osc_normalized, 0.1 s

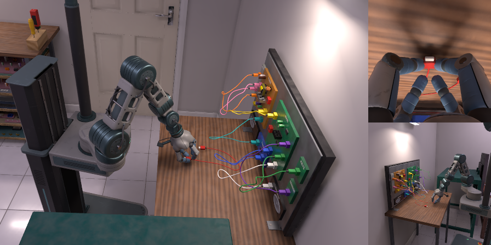R 461 126 40, 43 14 -89, 37 87 32, 24, tips 0 -25 157, 24 0 158, 0 18 155, -18 0 155. Base. Camera 528 -918 1068, -9 78 -62, 98 18 9

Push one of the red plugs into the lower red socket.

[-0.046, -0.046, -0.008, -0.012, 0.032, 0.040, 0.91, 0.000, 0.013, -0.003, -0.007, 0.000, -0.004, 0.000, -0.014, -0.005, 0.014, 0.000, -0.005, 0.000, 0.000, 0.000]
